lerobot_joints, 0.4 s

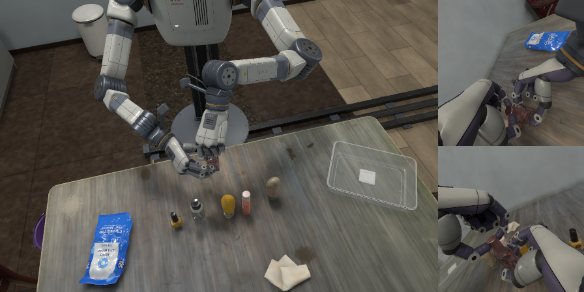R joints 45 17 -44 83 -117 39 -127, 655 67 144, -5 91 -42, 100 6 0, 30, tips 15 24 124, 23 68 125, 6 70 125, -10 40 66, -22 39 60. L joints 75 25 -62 88 49 -82 28, 656 74 190, 5 13 -99, -91 41 1, 6, tips 18 -32 106, 18 -61 108, 6 -45 63, -10 -43 56, -22 -42 51. Torso joints 576. Base. Camera 1157 131 888, -60 -5 -80, 0 100 -6
{"right_j1.pos": 45.3, "right_j2.pos": 17.0, "right_j3.pos": -43.5, "right_j4.pos": 82.8, "right_j5.pos": -117.3, "right_j6.pos": 38.5, "right_j7.pos": -126.9, "right_grip.pos": 32, "right_thumb_x.pos": 15.2, "right_thumb_y.pos": 23.9, "right_thumb_z.pos": 124.4, "right_index_x.pos": 23.2, "right_index_y.pos": 68.4, "right_index_z.pos": 125.3, "right_middle_x.pos": 5.9, "right_middle_y.pos": 70.1, "right_middle_z.pos": 124.8, "right_ring_x.pos": -10.0, "right_ring_y.pos": 40.1, "right_ring_z.pos": 66.1, "right_little_x.pos": -21.6, "right_little_y.pos": 39.0, "right_little_z.pos": 60.0, "left_j1.pos": 74.6, "left_j2.pos": 24.5, "left_j3.pos": -62.2, "left_j4.pos": 88.2, "left_j5.pos": 49.4, "left_j6.pos": -81.9, "left_j7.pos": 27.5, "left_grip.pos": 6, "left_thumb_x.pos": 17.9, "left_thumb_y.pos": -31.7, "left_thumb_z.pos": 106.2, "left_index_x.pos": 17.9, "left_index_y.pos": -61.0, "left_index_z.pos": 107.9, "left_middle_x.pos": 6.2, "left_middle_y.pos": -44.6, "left_middle_z.pos": 62.7, "left_ring_x.pos": -10.1, "left_ring_y.pos": -43.5, "left_ring_z.pos": 56.2, "left_little_x.pos": -22.1, "left_little_y.pos": -41.9, "left_little_z.pos": 51.0, "t1.pos": 576.0, "forward.pos": 0.0, "left.pos": 0.0, "turn_left.pos": 0.0}

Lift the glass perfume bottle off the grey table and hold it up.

{"right_j1.pos": 45.3, "right_j2.pos": 17.1, "right_j3.pos": -43.5, "right_j4.pos": 82.9, "right_j5.pos": -117.5, "right_j6.pos": 38.5, "right_j7.pos": -126.6, "right_grip.pos": 21, "right_thumb_x.pos": 15.3, "right_thumb_y.pos": 30.5, "right_thumb_z.pos": 123.1, "right_index_x.pos": 23.2, "right_index_y.pos": 63.2, "right_index_z.pos": 124.8, "right_middle_x.pos": 6.3, "right_middle_y.pos": 66.2, "right_middle_z.pos": 124.3, "right_ring_x.pos": -10.0, "right_ring_y.pos": 40.1, "right_ring_z.pos": 65.4, "right_little_x.pos": -20.8, "right_little_y.pos": 39.0, "right_little_z.pos": 59.2, "left_j1.pos": 74.6, "left_j2.pos": 24.5, "left_j3.pos": -62.2, "left_j4.pos": 88.2, "left_j5.pos": 49.4, "left_j6.pos": -81.9, "left_j7.pos": 27.5, "left_grip.pos": 0, "left_thumb_x.pos": 17.8, "left_thumb_y.pos": -36.9, "left_thumb_z.pos": 103.8, "left_index_x.pos": 19.0, "left_index_y.pos": -54.7, "left_index_z.pos": 105.0, "left_middle_x.pos": 6.2, "left_middle_y.pos": -44.1, "left_middle_z.pos": 63.4, "left_ring_x.pos": -10.2, "left_ring_y.pos": -43.7, "left_ring_z.pos": 56.1, "left_little_x.pos": -21.6, "left_little_y.pos": -41.5, "left_little_z.pos": 51.3, "t1.pos": 576.0, "forward.pos": 0.0, "left.pos": 0.0, "turn_left.pos": 0.0}
